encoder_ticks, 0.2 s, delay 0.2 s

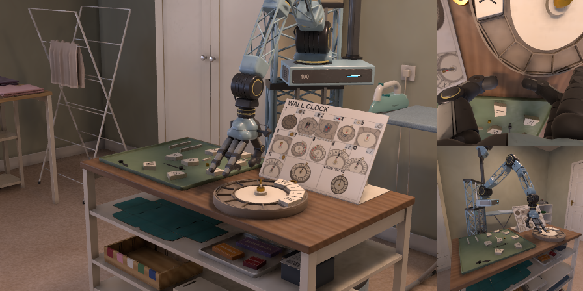R joints 21 52 -12 98 17 31 5, 658 -353 73, 1 -2 -100, 66 -75 2, 44, tips 0 -35 158, 30 123 158, 0 32 160, -30 125 157. Torso joints 627. Base. Camera 2711 -592 708, -96 7 -26, 7 100 0
2289,2643,1907,3162,2247,2397,2104,44,0,-35,158,30,123,158,0,32,160,-30,125,157,627,0,0,2048

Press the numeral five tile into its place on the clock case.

2406,2620,1935,3242,2236,2325,1997,45,0,-35,158,30,124,157,0,33,160,-30,125,157,627,0,0,2048
